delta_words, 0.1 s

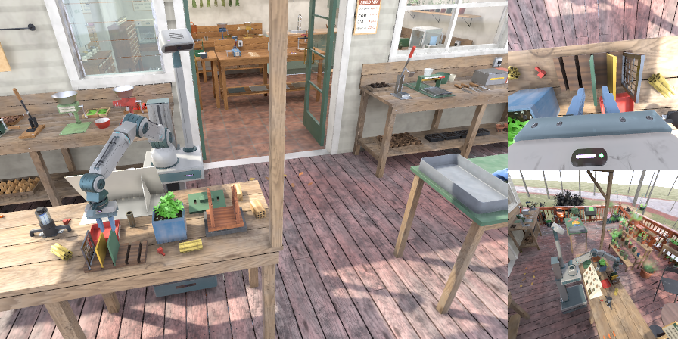R -632 860 1003, 0 100 0, -98 0 -20, 32. Base. Camera 1034, -1 51 86, 100 3 0

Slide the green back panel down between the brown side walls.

R left 2 down 10 away 1 tipaway 0 B500500500
